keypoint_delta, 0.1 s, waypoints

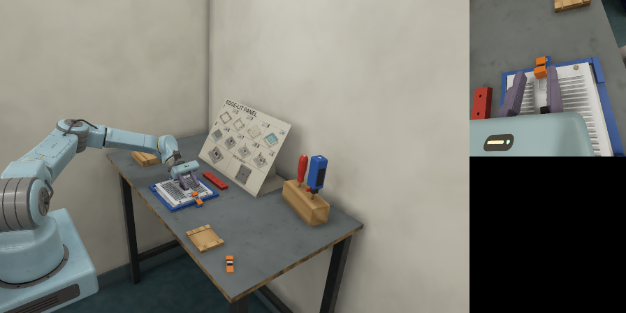R -144 621 1044, 53 47 -70, -80 1 -60, 33. Base. Camera 1481, 2 43 90, 100 -4 0

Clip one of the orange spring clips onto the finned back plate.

R512480483485542527486542525 B500500500
